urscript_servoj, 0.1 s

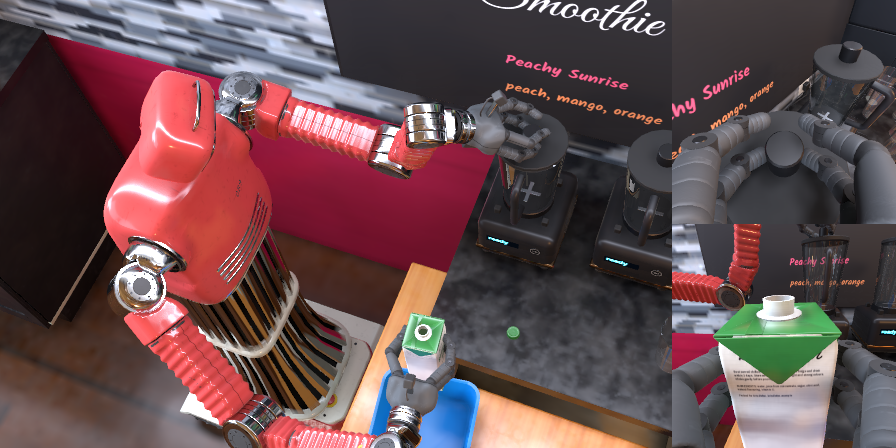R joints 58 23 -17 67 -64 94 -153, 595 -124 195, -12 99 -10, 99 12 0, 60, tips 18 -40 146, 18 36 146, -18 36 146, -18 -40 146. L joints 80 3 -19 86 -23 -115 119, 671 273 373, 68 53 -50, 61 -79 0, 24, tips 18 20 146, 18 -20 147, -18 -22 147, -18 23 147. Torso joints 460. Camera 908 -673 1757, -32 40 -86, 91 39 -15
servoj([1.0094, 0.4027, -0.2953, 1.1661, -1.1194, 1.6344, -2.6712]) # right
rq_move(134) # right
set_thumb([0.018, -0.040, 0.146]) # right
set_index([0.018, 0.036, 0.146]) # right
set_middle([-0.018, 0.036, 0.146]) # right
set_ring([-0.018, -0.040, 0.146]) # right
servoj([1.3884, 0.0502, -0.3326, 1.5062, -0.4062, -2.0039, 2.0687]) # left
rq_move(207) # left
set_thumb([0.018, 0.020, 0.146]) # left
set_index([0.018, -0.020, 0.147]) # left
set_middle([-0.018, -0.022, 0.147]) # left
set_ring([-0.018, 0.023, 0.147]) # left
set_torso([0.460])

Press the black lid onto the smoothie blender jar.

servoj([1.0113, 0.4037, -0.2962, 1.1690, -1.1188, 1.6333, -2.6674]) # right
rq_move(164) # right
set_thumb([0.018, -0.014, 0.140]) # right
set_index([0.018, -0.002, 0.134]) # right
set_middle([-0.018, -0.002, 0.133]) # right
set_ring([-0.018, 0.000, 0.133]) # right
servoj([1.3711, 0.0516, -0.3329, 1.5198, -0.4097, -2.0045, 2.0711]) # left
set_middle([-0.018, -0.006, 0.141]) # left
set_ring([-0.018, 0.006, 0.142]) # left
